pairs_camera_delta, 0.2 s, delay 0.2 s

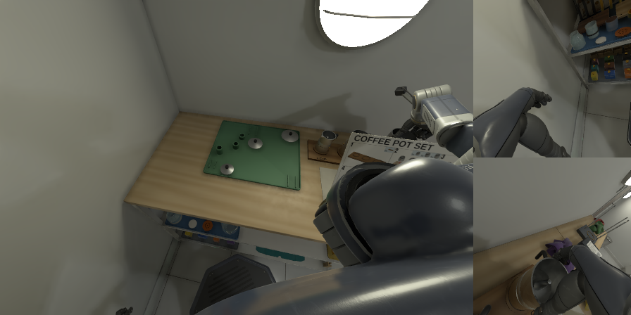R 672 -80 686, 0 60 80, 97 -20 15, 80, tips 14 -5 124, 24 89 126, 6 89 126, -10 43 56, -22 42 51. L -376 615 605, 0 60 80, 50 69 -52, 96, tips 15 12 123, 21 -106 124, 4 -106 125, -13 -107 122, -28 -104 102. Base. Camera 1455, 0 -60 -80

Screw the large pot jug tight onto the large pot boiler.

R: position x=-1 y=+1 z=+0 rotation rx=-0.6 ry=+13.4 rz=+17.2 grip=-15 thumb thumb_x=+2 thumb_y=+40 thumb_z=+1 index index_x=-2 index_y=-28 index_z=-3 middle middle_x=+0 middle_y=-26 middle_z=-6 ring ring_x=+0 ring_y=+0 ring_z=+0 little little_x=+0 little_y=+0 little_z=+0 | L: position x=+0 y=+0 z=+0 rotation rx=-0.1 ry=+0.0 rz=+0.0 | base forward=+0 left=+0 turn_left=+0.0
